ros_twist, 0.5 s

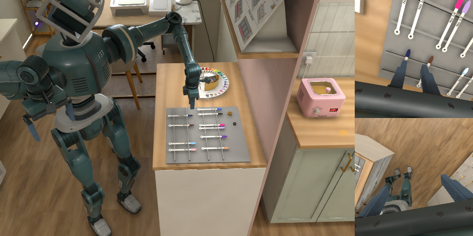R 375 -300 506, 0 0 -100, 0 -100 0, 110. L 312 419 111, 0 1 -100, 77 -64 -1, 30. Base. Camera 1137 -554 1191, -51 53 -68, 73 68 -1

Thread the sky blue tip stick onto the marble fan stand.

right_twist: {linear: {x: 0.000, y: 0.000, z: 0.000}, angular: {x: 0.00, y: 0.00, z: 0.00}}
right_gripper: {position: 0.110}
left_twist: {linear: {x: 0.092, y: -0.218, z: -0.028}, angular: {x: 0.00, y: 0.00, z: -0.12}}
left_gripper: {position: 0.030}
cmd_vel: {linear: {x: 0.000, y: 0.000}, angular: {z: 0.000}}
